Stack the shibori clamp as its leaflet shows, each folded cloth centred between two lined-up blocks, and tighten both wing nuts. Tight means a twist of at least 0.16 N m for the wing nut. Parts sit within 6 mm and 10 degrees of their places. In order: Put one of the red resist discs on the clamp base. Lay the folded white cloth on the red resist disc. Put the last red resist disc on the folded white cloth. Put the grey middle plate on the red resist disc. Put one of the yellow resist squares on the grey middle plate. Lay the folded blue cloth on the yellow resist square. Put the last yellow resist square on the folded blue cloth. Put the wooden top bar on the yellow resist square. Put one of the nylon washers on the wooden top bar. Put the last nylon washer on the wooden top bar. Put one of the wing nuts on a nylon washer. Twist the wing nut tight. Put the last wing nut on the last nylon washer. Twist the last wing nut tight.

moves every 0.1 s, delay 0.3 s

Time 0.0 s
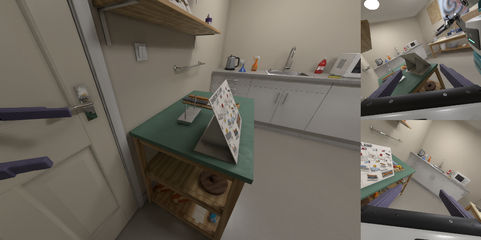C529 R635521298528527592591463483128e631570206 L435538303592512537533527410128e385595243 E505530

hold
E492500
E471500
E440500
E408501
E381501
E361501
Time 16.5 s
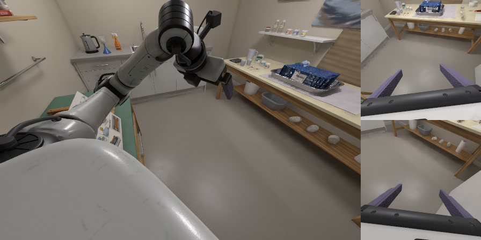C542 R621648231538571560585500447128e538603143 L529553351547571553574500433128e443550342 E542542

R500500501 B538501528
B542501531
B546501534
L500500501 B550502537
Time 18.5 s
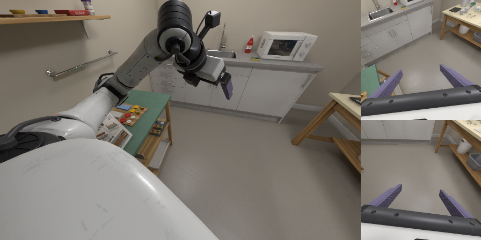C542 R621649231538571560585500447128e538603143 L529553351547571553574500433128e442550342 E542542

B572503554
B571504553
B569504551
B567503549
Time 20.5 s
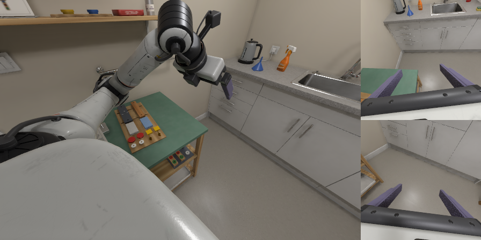C542 R621648231538571560585500447128e538603143 L529553351547571553574500433128e442550341 E542542

B504500503
hold
hold
hold
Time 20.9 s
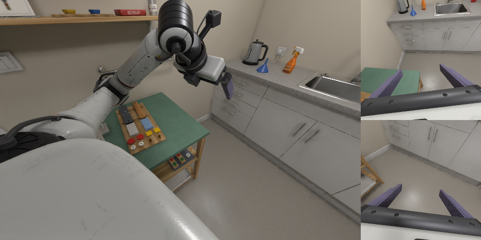C542 R621649231538571560585500447128e538603143 L529553351547571553574500433128e443550341 E542542

hold
B501500501
B504500507
B509500517
B515500529
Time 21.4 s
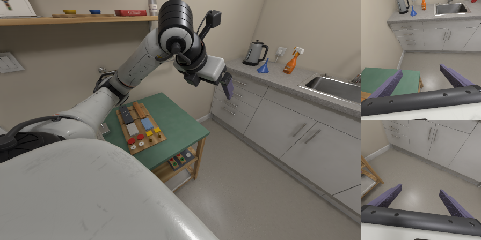C542 R621648231538571560585500447128e538603143 L529553351547571553574500433128e443550341 E542542

L500501501 B522501541
R500500502 L499501501 B527501551
B531502558
B535502565
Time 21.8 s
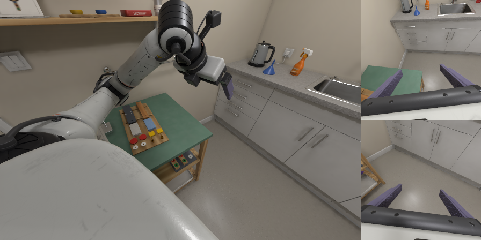C542 R621648231538571560585500447128e540603145 L529553351547571553574500433128e441550342 E542542

B538503571
L500500501 B540503575
L499500501 B540503576
B540503576
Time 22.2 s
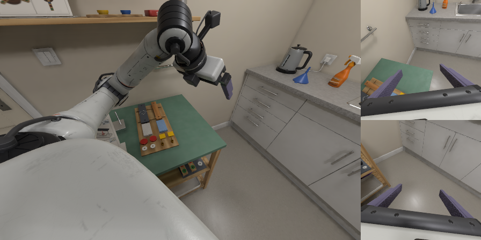C542 R621648231538571560585500447128e541603147 L529553351547571553574500433128e440550342 E542542

B539503574
B537502570
B534502564
B530502557
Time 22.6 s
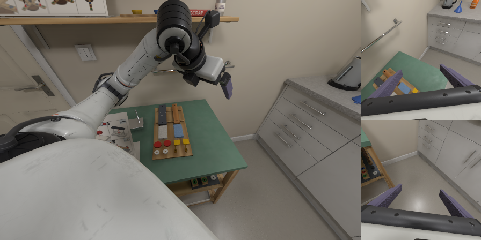C542 R621649231538571560585500447128e541603147 L529553351547571553574500433128e440550342 E542542

B526501549
L500500500 B520500539
R500500499 L501499499 B514500528
B509500516
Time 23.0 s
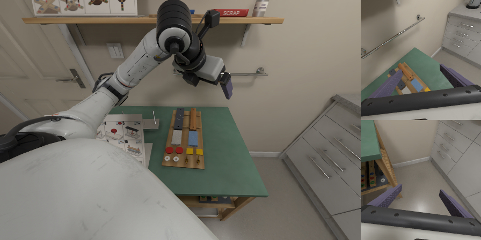C542 R621649231538571560585500447128e540603145 L529553351547571553574500433128e441550341 E542542

R500499498 L501499499
hold
R500500499 L500500499
hold
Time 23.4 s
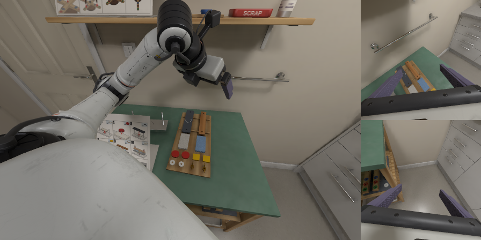C542 R621648231538571560585500447128e538603143 L529553351547571553574500433128e443550341 E542542

hold
hold
hold
L493510498500499500460e488499498
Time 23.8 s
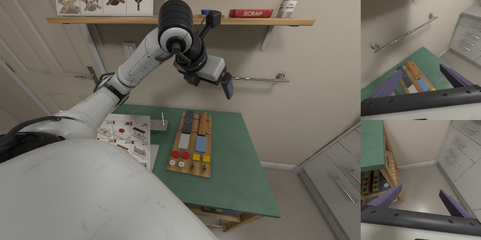C542 R621648231538571560585500447128e538603143 L529553351547571553574500433128e443550341 E542542

L486520496499497501460e477496497
L480528496497491502460e479493497
L479532495495486503460e486492499
L479534495494484504460e492491500
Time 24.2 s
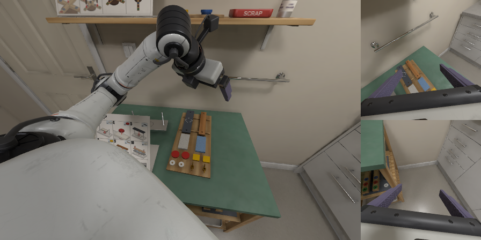C542 R621649231538571560585500447128e538603143 L526558350545571553576500435126e438549341 E542542

L479535495494483504469e498491500
L480535495494483503500e500495500
L480536495494483503500e501499500
L481536495493484503500e499500500
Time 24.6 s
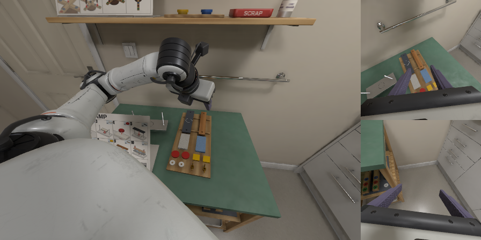C542 R621648231538571560585500447128e538603143 L517572348529577556589500454055e433546340 E542542

L482536495493484502500e498502500
L482536496493483501500
L483536496493483501500
L483537496493483501500
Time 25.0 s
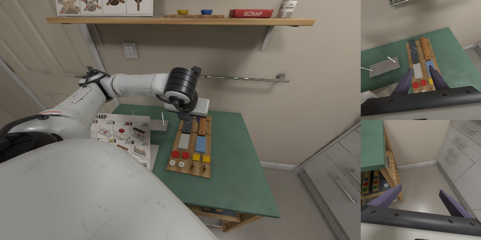C542 R621649231538571560585500447128e538603143 L509588346512583554598500478055e433546340 E542542

L483538496493483500500
L484538496493484500500
L486538496493484500500
L487538496494483499500
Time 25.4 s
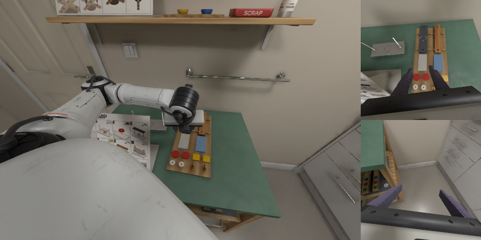C542 R621648231538571560585500447128e538603143 L501605344498589546600500504055e432552339 E542542

L488538497494483498500
L489537497494485498500
L491534497495486498500
L494528498496490498500
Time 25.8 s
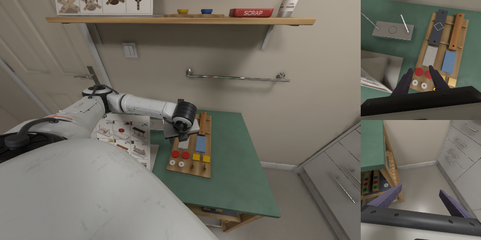C542 R621648231538571560585500447128e538603143 L495622343489593535595500530055e430558337 E542542

L497521499
L499511500499499499500e499500499
Le500496501
L500499500500500500500
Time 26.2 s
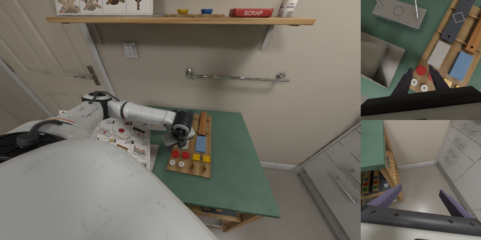C542 R621648231538571560585500447128e538603143 L492634342486595528590500544055e428562335 E542542

hold
L500500500
hold
hold
L500508500500500500496
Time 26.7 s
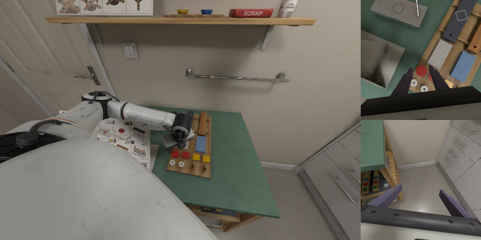C542 R621648231538571560585500447128e538603143 L492635342486595528590500544055e428561335 E542542

L500516500
L501518500
L500517501
L500513500
L500509500
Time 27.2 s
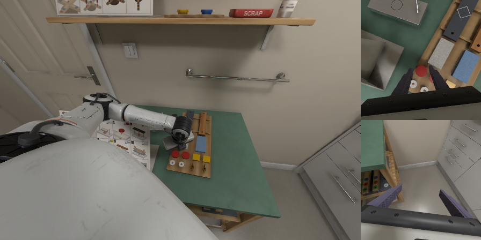C542 R621648231538571560585500447128e538603143 L492641342486595527590500544051e428563335 E542542

L500505500
hold
hold
L500500500500500500483
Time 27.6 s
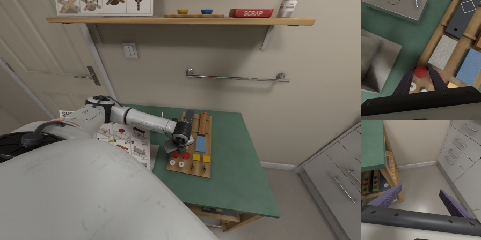C542 R621648231538571560585500447128e538603143 L492645342486595527590500544051e429565334 E542542

hold
hold
hold
hold
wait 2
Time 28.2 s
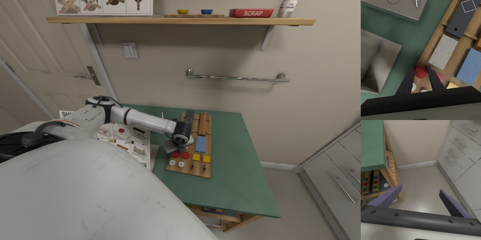C542 R621648231538571560585500447128e538603143 L492645342486595527590500544042e429565334 E542542

L500499500500500500490
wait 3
L501489504500501500500
L503477510500502500500
L504467518500506500500
L505460527500511500500
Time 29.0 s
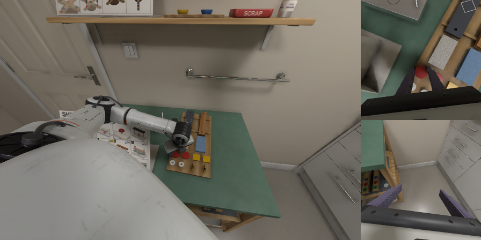C542 R621648231538571560585500447128e538603143 L492644342486595527590500544042e428564335 E542542

L504459533500513500500
L502460536500513500500
L499461538500514500500
L496463539501514500500
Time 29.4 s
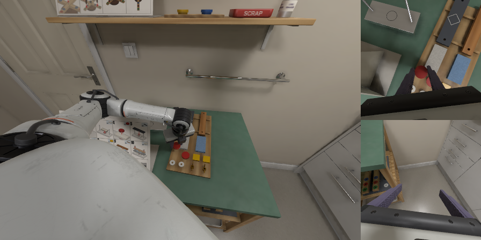C542 R621648231538571560585500447128e538603143 L494629352490595529595500533042e426556336 E542542

L492465540501513500500
L487467541500513500500
L481471540500514500500
L475475539501514500500
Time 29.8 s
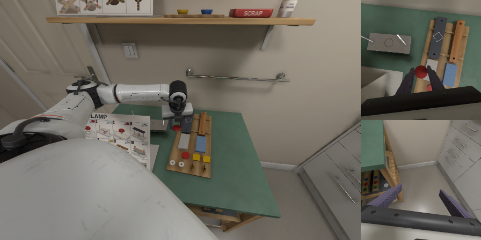C542 R621648231538571560585500447128e538603143 L493612369496595531599500512042e421549336 E542542

L468482536501513500500
L462490533501513500500
L457502527501514500500
L455512521500514500500
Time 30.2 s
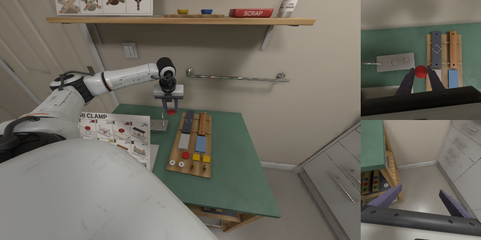C542 R621648231538571560585500447128e538603143 L484600386503595530600500492042e413544333 E542542

L456522515500513500500
L460531510501513500500
L466539505501514500500
L472544502500514500500
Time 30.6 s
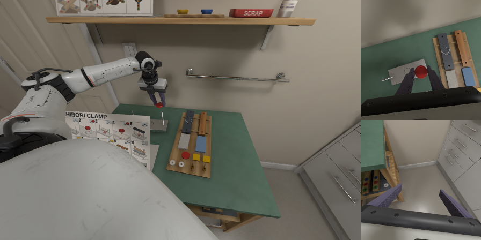C542 R621648231538571560585500447128e538603143 L465602397509595529596500472042e403541326 E542542

L480546501500512501500
L488544500500511501500
L494534499500508500500
L497523500
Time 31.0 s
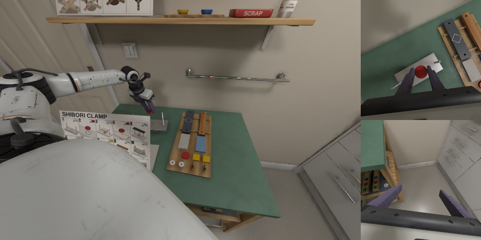C542 R621648231538571560585500447128e538603143 L451620399515595527588500453042e398540322 E542542

L499511500501501500500
hold
hold
hold
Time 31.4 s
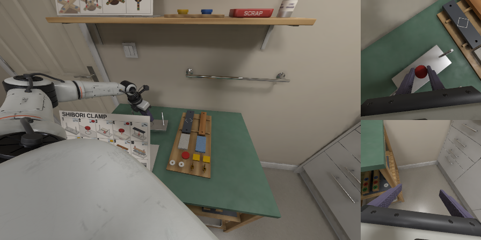C542 R621648231538571560585500447128e538603143 L448634399517595526583500445042e399542323 E542542

L500500500
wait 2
L500507500
L499513500
L500515500
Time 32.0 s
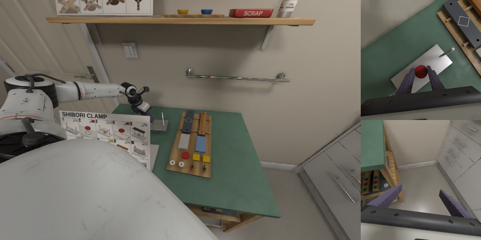C542 R621648231538571560585500447128e538603143 L448634399517595526583500444042e399542323 E542542

L500513500
L500509500
L500506500
hold
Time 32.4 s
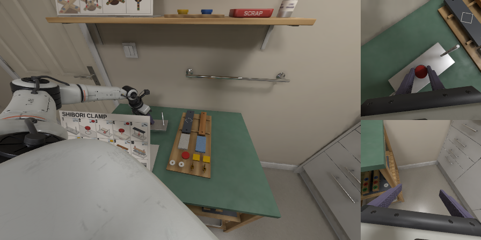C542 R621648231538571560585500447128e538603143 L448639399517595526583500444042e401544324 E542542

L500501500
hold
hold
L500500500499500500516
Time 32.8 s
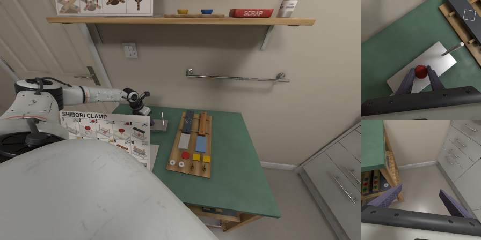C542 R621648231538571560585500447128e538603143 L448641399517595526583500444042e401544324 E542542

hold
hold
hold
hold
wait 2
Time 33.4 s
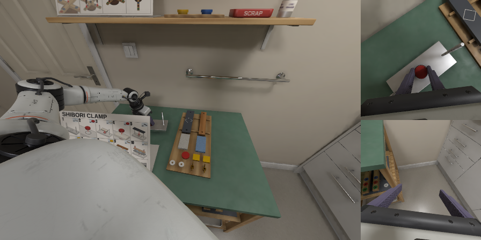C542 R621648231538571560585500447128e538603143 L448641399517595525583500444056e401545324 E542542

hold
L500487499501500500516
L502473498501499500500
L507461495502497499500
L513454492503496498500
L519454486503495498500
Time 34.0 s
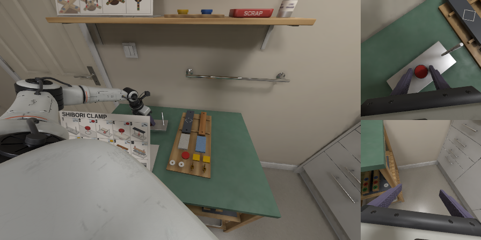C542 R621648231538571560585500447128e538603143 L448637399517595526583500444058e399542323 E542542

L526458480503495497500
L532463476503495497500
L535467475504495498500
L537471473504495498500
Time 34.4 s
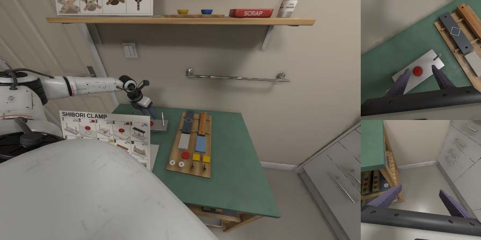C542 R621648231538571560585500447128e538603143 L455618394518593532587501450074e394536318 E542542

L539474472503495498500
L540477471503495498500
L541479471504495498500
L540483471504495498500e523513521
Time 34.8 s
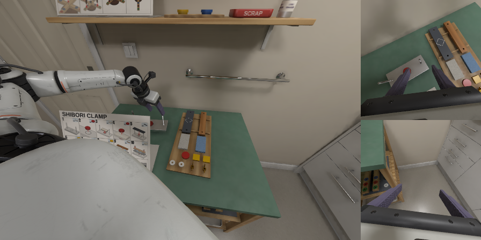C542 R621648231538571560585500447128e538603143 L471604383518590539590501457074e395536319 E542542

L540490471503495498500e529512524
L536502474503495498500
L530513478503496499500
L524527482503496499500
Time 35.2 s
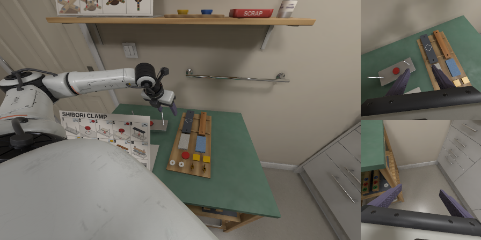C542 R621649231538571560585500447128e538603143 L488595370517587546593500465074e405542327 E542542

L519539486503496499500
L513548490503495499500
L508551494504495499500
L505550496504496498500
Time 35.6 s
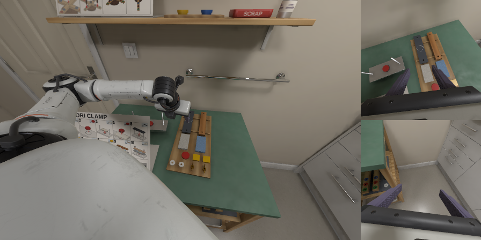C542 R621649231538571560585500447128e538603143 L501603361515584551596500471074e417550334 E542542

L503546497504496498500e511520499
L501536498
L501524500501499500500
L499512500
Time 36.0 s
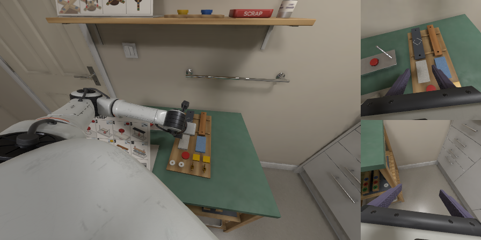C542 R621649231538571560585500447128e538603143 L504625358513581557598500478074e423561334 E542542

L500504500
hold
hold
hold
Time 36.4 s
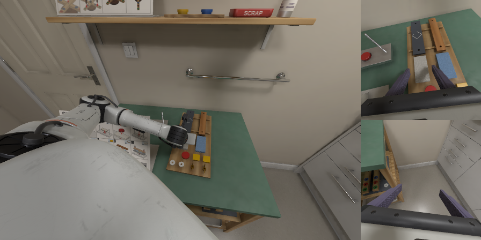C542 R621648231538571560585500447128e538603143 L504634358512580559598500480074e425563334 E542542

Le503491504
Le506485507
Le507482508
Le508481508
Le509480508
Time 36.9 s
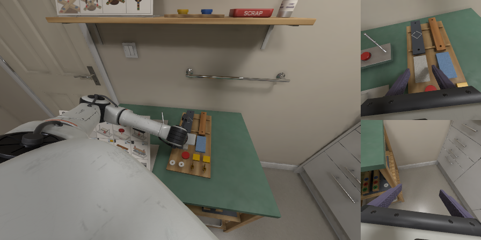C542 R621648231538571560585500447128e538603143 L505634358512580559598500480074e426560335 E542542

Le510482507
Le510483506
Le512481506
Le513479506
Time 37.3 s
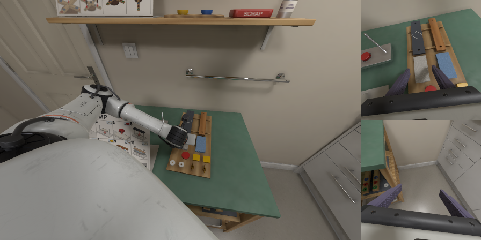C542 R621649231538571560585500447128e538603143 L504634358512580559598500480074e430552338 E542542

Le514480505
L500500499e517477505
Le517477505
Re500500499 Le519477503
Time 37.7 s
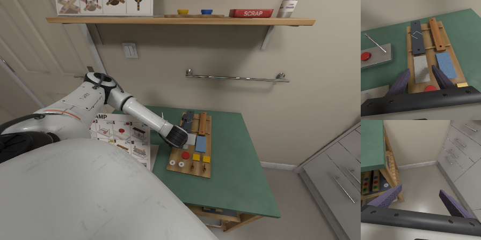C542 R621649231538571560585500447128e538603143 L504634358512580559598500480074e435543341 E542542

L500500500e515480502
Le507490501
hold
hold
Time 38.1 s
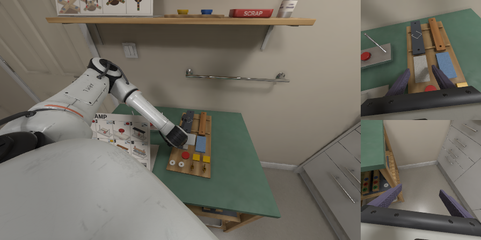C542 R621648231538571560585500447128e538603143 L504634358512580559598500480074e442534342 E542542

hold
L500501500500500500496
L500508500e501509500
L500515500e499518501
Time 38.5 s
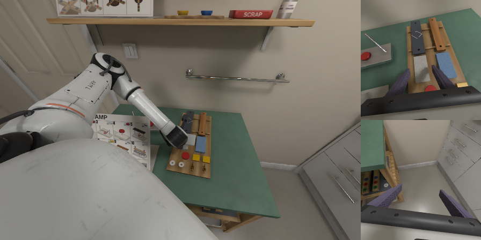C542 R621649231538571560585500447128e538603143 L504635358512580559598500480074e443534342 E542542

L500518500e498522499
L499517500e496520499
L499514500501500499500e498515499
L500510500e499511499
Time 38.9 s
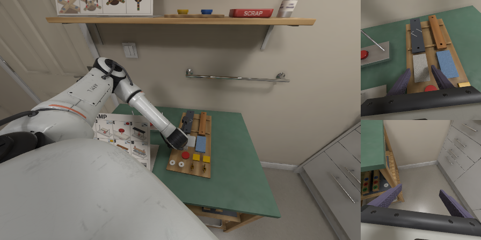C542 R621648231538571560585500447128e538603143 L505639358512580559598500480070e443539342 E542542

L501505500500500500500e499508499
Le498502500
hold
L500499500500500500476
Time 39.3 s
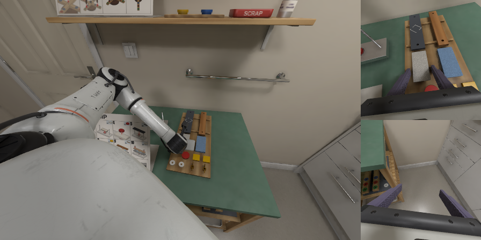C542 R621648231538571560585500447128e538603143 L504644358512580559598500480070e442545342 E542542

L500500500
hold
hold
hold
hold
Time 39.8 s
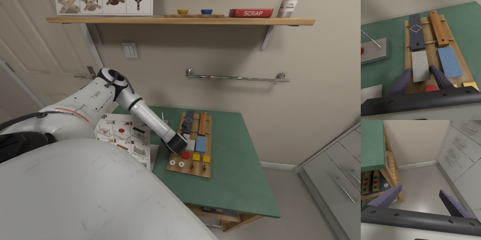C542 R621648231538571560585500447128e538603143 L504644358512580559598500481070e442544342 E542542

hold
hold
L497489499500497500500e492500499
L493479499500493500500e487500498
L489478500500489500500
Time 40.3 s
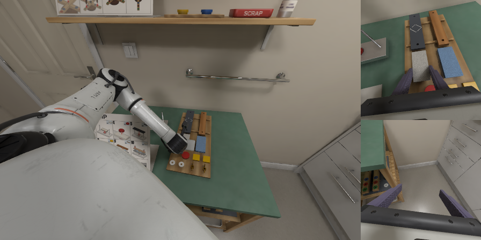C542 R621648231538571560585500447128e538603143 L504644358512580559598500480054e442545342 E542542

L487481500500485500500
L487482500500482500500
L487484501501481500500
L486486502501482500500
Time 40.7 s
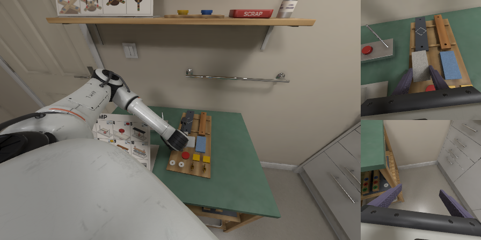C542 R621649231538571560585500447128e538603143 L501637358504580560600500493054e438544342 E542542

L486486502500482501500
L485487503500482501500
L485488503500482500500e503493501
L484488504500482500500
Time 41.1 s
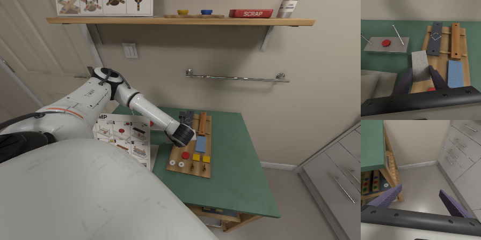C542 R621649231538571560585500447128e538603143 L495630358488580559598500521054e440543342 E542542

L484488504500482500500e502494500
L484490505500482500500e502495500
L484490506500482500500e500495500
L483490506500482501500
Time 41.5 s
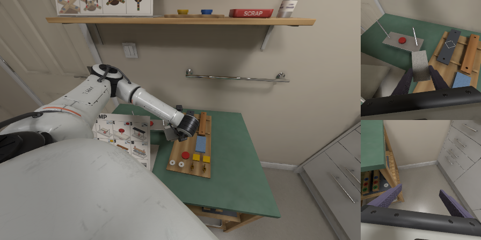C542 R621649231538571560585500447128e538603143 L488624359472580553588500547054e440540342 E542542

L483491507500482501500
L484492508500482500500
L484492509501482500500
L484493510501482500500
